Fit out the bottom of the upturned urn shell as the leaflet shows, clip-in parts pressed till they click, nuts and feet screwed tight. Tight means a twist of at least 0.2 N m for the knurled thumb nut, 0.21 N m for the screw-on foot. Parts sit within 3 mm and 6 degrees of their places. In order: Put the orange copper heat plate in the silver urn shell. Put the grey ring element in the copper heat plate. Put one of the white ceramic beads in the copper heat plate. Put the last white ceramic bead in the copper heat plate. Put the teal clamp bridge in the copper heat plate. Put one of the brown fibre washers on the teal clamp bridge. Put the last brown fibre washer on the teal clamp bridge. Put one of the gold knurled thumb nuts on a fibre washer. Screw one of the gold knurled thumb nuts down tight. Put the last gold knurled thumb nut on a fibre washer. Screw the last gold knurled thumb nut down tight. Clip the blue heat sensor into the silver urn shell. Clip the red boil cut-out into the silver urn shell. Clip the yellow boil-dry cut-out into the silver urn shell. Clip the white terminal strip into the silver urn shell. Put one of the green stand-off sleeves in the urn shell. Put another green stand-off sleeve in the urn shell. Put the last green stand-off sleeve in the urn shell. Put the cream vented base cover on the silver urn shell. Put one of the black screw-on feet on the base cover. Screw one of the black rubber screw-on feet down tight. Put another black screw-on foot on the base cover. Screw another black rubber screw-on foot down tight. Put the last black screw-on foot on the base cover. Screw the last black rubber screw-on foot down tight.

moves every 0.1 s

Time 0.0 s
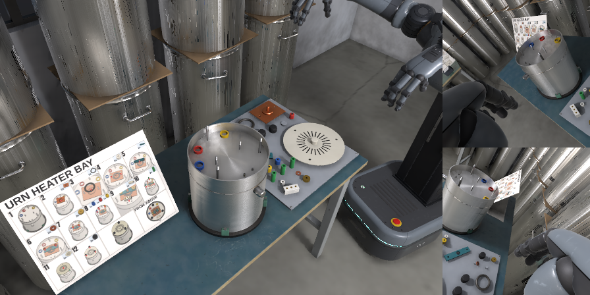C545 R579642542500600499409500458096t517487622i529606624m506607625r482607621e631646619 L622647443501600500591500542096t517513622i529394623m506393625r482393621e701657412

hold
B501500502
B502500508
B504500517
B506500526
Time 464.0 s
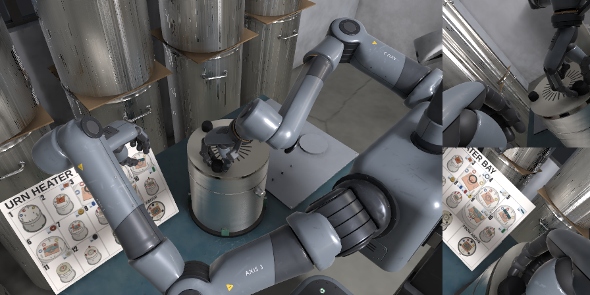C545 R499680411501600499428501570024t516526623i525567624m506566623r486543556e580621464 L453660400518594529450535420020t517471623i525435625m506435624r486434621e488666321

R498498498502556501500t505509498e471486453
R499498498501540501500t502504500i500498500e482478461
R499498498502511501500t499500500i500499500m500499500
R499498500501483500500t499498500i500501500m500500499
R499499501500462500500t499497500m500500499e518495526
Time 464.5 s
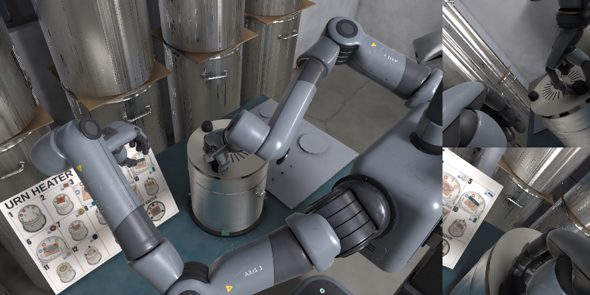C545 R499680411500600500446501584027t515525623i525569624m506567623r486543556e574615454 L452660400518594529450535420020t517471623i525435625m506435624r486434621e488666321

R499500500500451500500t500497500i500502500m500501500
R500500499500449500500t500497500i500503500m500502500e529501536
R501500499499448500500i500502500m500502500
R501500500499448500500m500502500r500499502
R500500501499450501500t501499500i500501500m500502501r500499505e523509523
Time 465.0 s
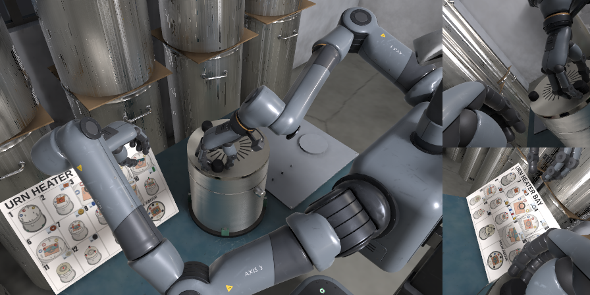C545 R499680410501600501400501502033t515521623i526571624m506570623r486542557e588617471 L452660400518594529450535420020t517471623i525435625m506435624r486434621e488666321

R500500500499454501500m500502501r500498506e517499513
R500499500499458500500i500502500m500502501r500498506
R500499500499460500500r500499505
R500499500499461500500m500501500
R500500499500459500500m500501500r500500502e487544501
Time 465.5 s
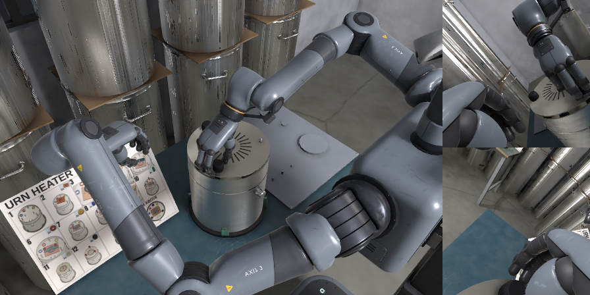C545 R499680410500600500428500430036t516520623i526573624m506572624r487541565e592621475 L452660400518594529450535420020t517471623i525435625m506435624r486434621e488666321

R500500499500455500500e480555494
R500501500500451499500i500497500m500497500r500500501
R500500500500449499500i499491500m500491500r500500501
R501499498500454499500t500502500i500501500m500500501
R502500498500473499500t501507500i500499500m500500499r500500499
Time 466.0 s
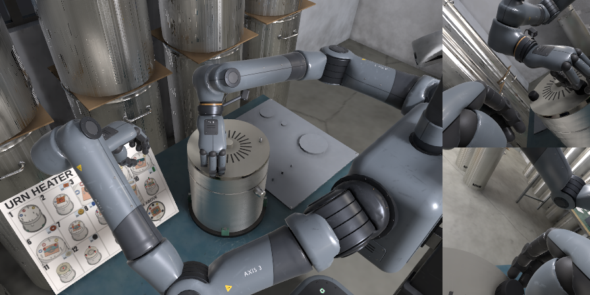C545 R499680410499600499505499400033t517519624i526569625m506569625r487540566e578639466 L452660400518594529450535420020t517471623i525435625m506435624r486434621e488667321

Rt501512498i500500499m500500498r500500497
Rt501513498i500497499
Rt501512497i500497499m500497499r500500497
R500499497501507499500t501511498i500498500m500498500r500500497
R500499497501528499500i500498500r500500497
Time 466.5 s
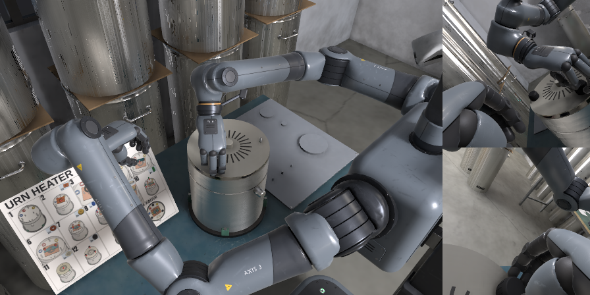C545 R499680411500600500498500400026t517524623i525567624m506566623r487541562e578640465 L452660401519594529450535420020t517471623i525435625m506435624r486434621e488667321

R501500497501546500500r500500497e529490531
R503500498501550500500r500500497
R503499497500549500500
R502499496500547500500t504510498i500497499m500498500r500501498
R501500496500545500500r500501498
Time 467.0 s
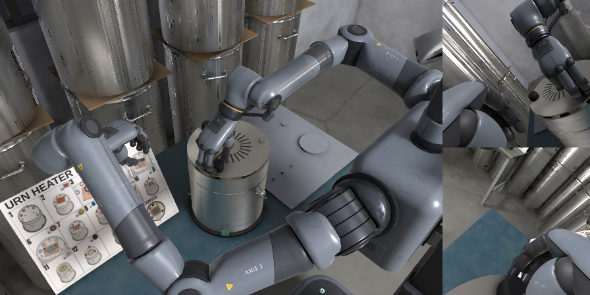C545 R499680411501600501420501440024t514526623i525567624m506565623r487541558e591631477 L452660401519594529450535420020t517471623i525435625m506435624r486434621e488666321

R501500496500545500500e504489501
R501499496500546501500i500497500r500501499e496495496
R500499496500548501500
R499500496501552501500
R499499497501555501500r500501500
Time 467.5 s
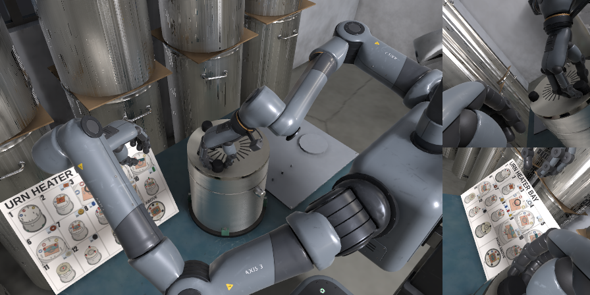C545 R499680411501600499404501527023t515526623i525567624m506565623r486542557e588627473 L453660401518594529450534420020t517471623i525435625m506435624r486434621e488666321

R499499497501555501500e468492467
R498499498501556500500t505509499
R498498498502556500500e469487456
R499498498502549501500t503506499i500497499e477473455
R498498498502523501500t500502500i500499500m500499500e492470472
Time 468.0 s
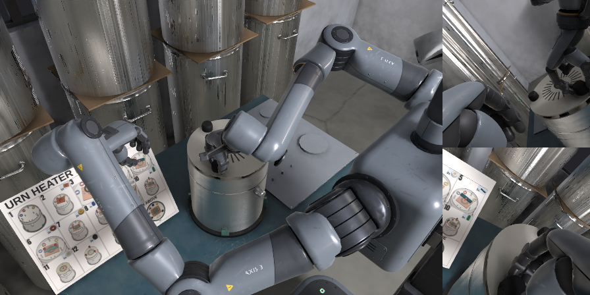C545 R499681411500600499464501593024t516527623i525568624m506566624r486543557e572620454 L452660400518594529450535420020t517471623i525435625m506435624r486434621e488666321

R498498499501494501500t499499500i500500499m500500499
R499499500500470501500t499498500i500501500m500501500
R499499500500454500500t500497500i500502500e523496532
R500500500500448500500t500497500m500502500
R500500499500447500500t500497499i500502500m500502499e529504535
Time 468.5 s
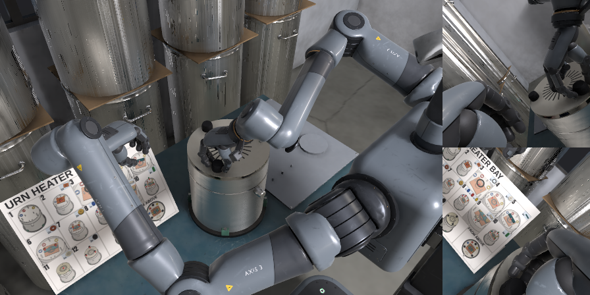C545 R499680410501600500412501547030t515523623i526570624m506569624r486543557e581615464 L452660400518594529450535420020t517471623i525435625m506435624r486434621e488666321

R500500499499448500500
R501500500499449500500i500501500m500502500r500499501e525508525
R501500501499452501500t501499500i500501500m500502501r500498504
R500499501499455501500t502499501i500502500m500502501r500498506
R500500500499458500500m500502501r500498506
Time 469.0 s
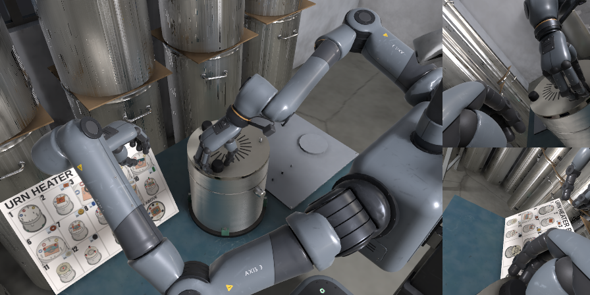C545 R499680410500600501409500459035t516521623i526572624m506572624r487541561e593619475 L452660400518594529450535420020t517471623i525435625m506435624r486434621e488666321

R500500500499459500500r500499505
R500500499500458500500r500500504e490531500
R500500499500455499500e481543493
R501500499500451499500i500498500m500498500r500500502
R501500499500449499500i499493500m500492500
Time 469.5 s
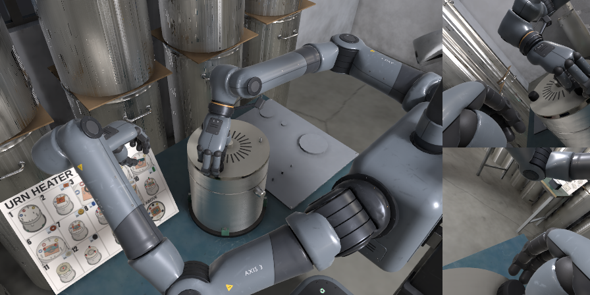C545 R499680410499600500471500404036t517520624i526572624m506572624r487540566e586635473 L452660401518594529450535420020t517471623i525435625m506435624r486434621e488666321

R500499499500451499500t500502499i500497500m500498500
R501499498500469499500t501507499m500499500r500500499
R502500499500489499500t501511498i500500499m500500499r500500497
R502499500t500513498i500499499m500498499
Rt500512498i500498500m500497499r500500497
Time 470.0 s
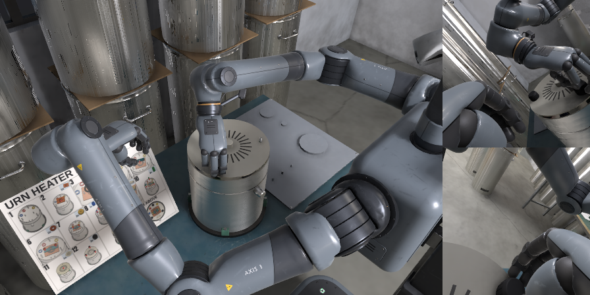C545 R499680411499600499508499400028t517524623i525568623m506568624r487540564e577639464 L452660401518594529450535420020t517471623i525435625m506435624r486434621e488666321

R501499497501502499500t501511498i500498500r500500497
R500500496501521499500r500500497e512496515
R500500497501543499500t501510498m500499500r500500497e527490529
R502499498501550500500i500499500r500500497
R503499497500549500500
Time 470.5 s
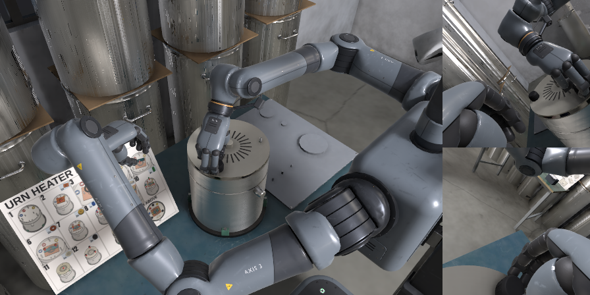C545 R498680411500600501450501413024t515526623i525567624m506566623r487540560e586635473 L452660401519594529450535420020t517471623i525435625m506435624r486434621e488666321

R502500496499547500500t503510499i500498500m500498500r500501498
R502500496500544500500i500497500r500501498
R501500496500543500500
R501500496500545500500t504510498r500501499e499490497
R500500496500547500500i500497499e490497492
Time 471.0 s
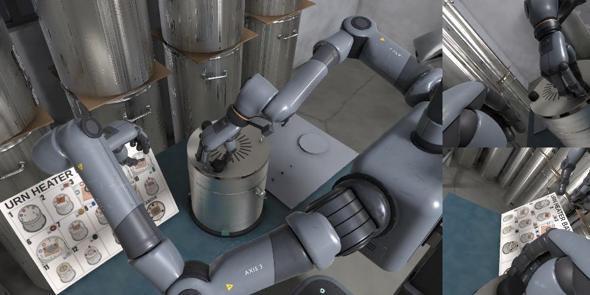C545 R499680411501600500402501480023t514526623i525567624m506565624r487542557e592625476 L452660401518594529450535420020t517471623i525435625m506435624r486434621e488666321

R499500496501551501500r500501499e482495485
R499500496501554501500r500501499e474492476
R499499497501555501500e469493469
R498499497501555501500
R498499497501556500500e467496458
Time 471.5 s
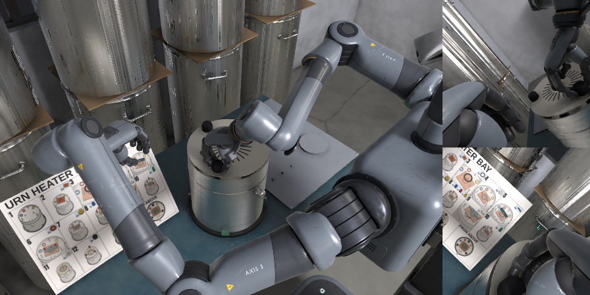C545 R499681411500600499431501573023t514527623i525567624m506565624r486543556e579622464 L453660400518594529450535420020t517471623i525435625m506435624r486434621e488666321

R498498498501555500500t504508498e472484453
R498498498502534501500t502503500i500498500m500499500e484481466
R498498498502505501500t500499500i500499500m500499500
R499499500501478500500t499498500i500501500m500500499
R499500500500459500500t500498500i500501500m500500499e520495528
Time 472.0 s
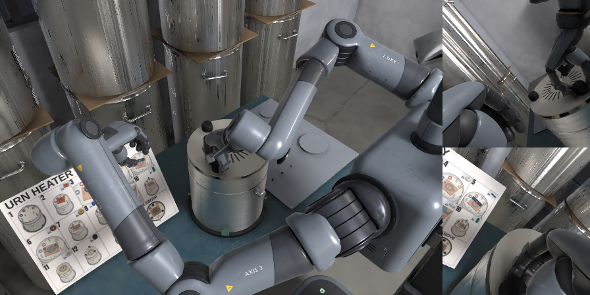C545 R499681411501600500444501583027t514525623i525569624m506567624r486543556e574617455 L452660400518594529450535420020t517471623i525435625m506435624r486434621e488666321

R499500499500450501500t500498500i500503500m500502500
R500499499500448500500t500496500i500504500m500503500e530501536
R501500499499448500500i500502500m500503500
R501500500499448500500
R500500501499451500500t501499500m500502500r500499504e521507520
